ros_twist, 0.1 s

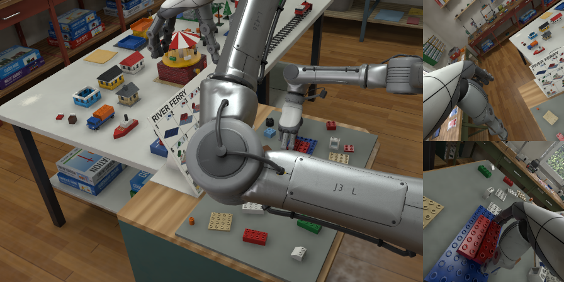R 584 -480 45, 0 -1 -100, 0 100 -1, 90, tips 10 -1 134, 26 106 136, 7 106 136, -11 44 64. L 675 -5 599, 0 0 -100, -100 0 0, 104, tips 9 10 133, 25 -112 135, 6 -113 135, -11 -113 131. Base. Camera 293 661 957, 37 -71 -60, -90 -42 -6

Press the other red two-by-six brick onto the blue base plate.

right_twist: {linear: {x: 0.000, y: 0.000, z: 0.000}, angular: {x: 0.00, y: 0.00, z: 0.00}}
right_gripper: {position: 0.076}
right_thumb: {thumb_x: 0.000, thumb_y: 0.000, thumb_z: 0.000}
right_index: {index_x: 0.000, index_y: 0.000, index_z: 0.000}
right_middle: {middle_x: 0.000, middle_y: 0.000, middle_z: 0.000}
right_ring: {ring_x: 0.000, ring_y: 0.000, ring_z: 0.000}
left_twist: {linear: {x: 0.000, y: 0.000, z: 0.000}, angular: {x: 0.00, y: 0.00, z: 0.00}}
left_gripper: {position: 0.104}
left_thumb: {thumb_x: 0.000, thumb_y: 0.000, thumb_z: 0.000}
left_index: {index_x: 0.000, index_y: 0.000, index_z: 0.000}
left_middle: {middle_x: 0.000, middle_y: 0.000, middle_z: 0.000}
left_ring: {ring_x: 0.000, ring_y: 0.000, ring_z: 0.000}
cmd_vel: {linear: {x: 0.000, y: 0.000}, angular: {z: 0.00}}
